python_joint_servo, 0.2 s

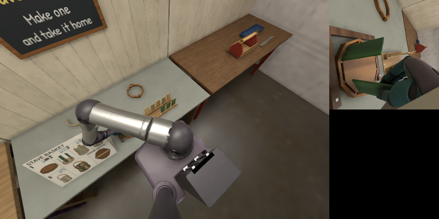R joints -37 87 13 68 127 -74 -57, 419 205 110, -38 -34 -86, 60 -80 5, 0, tips 14 40 125, 19 57 126, 4 54 125, -10 40 66, -22 39 59. Torso joints 964. Base. Camera -6 117 1030, 37 -29 -88, -61 -79 0
arm.servo_j([-0.641, 1.510, 0.225, 1.192, 2.221, -1.284, -0.997])
arm.gripper.move(0.000)
arm.move_thumb(0.014, 0.040, 0.125)
arm.move_index(0.019, 0.057, 0.126)
arm.move_middle(0.004, 0.054, 0.125)
arm.move_ring(-0.010, 0.040, 0.066)
arm.move_little(-0.022, 0.039, 0.059)
torso.move(0.964)
base.move(0.000, 0.000, 0.000)

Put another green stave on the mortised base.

arm.servo_j([-0.617, 1.479, 0.242, 1.228, 2.185, -1.246, -1.088])
arm.move_thumb(0.015, 0.046, 0.124)
arm.move_index(0.019, 0.055, 0.125)
arm.move_middle(0.004, 0.052, 0.124)
arm.move_ring(-0.009, 0.040, 0.066)
arm.move_little(-0.021, 0.039, 0.060)
